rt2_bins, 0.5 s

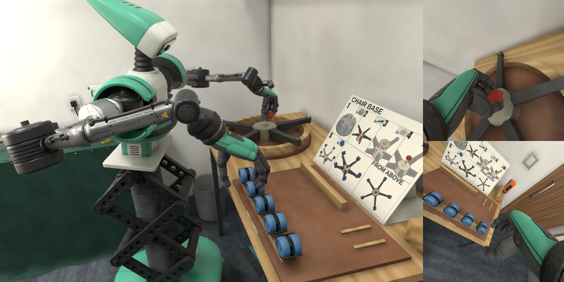R 385 -425 265, -1 0 -100, 96 26 -2, 49, tips 15 15 124, 21 79 125, 4 79 125, -13 80 122, -28 81 109. L 491 339 144, 1 0 -100, -70 -71 -1, 33, tips 20 -22 124, 20 -69 126, 4 -69 125, -13 -62 122, -27 -64 109. Base. Camera 421 -1013 637, -15 90 -41, 99 12 -9

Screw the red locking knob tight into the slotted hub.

0 128 128 128 128 128 128 123 128 128 128 128 128 128 128 128 128 128 128 128 128 128 128 128 128 128 128 128 128 208 126 128 129 128 128 128 128 128 128 128 128 128 128 128 128 124 141 134
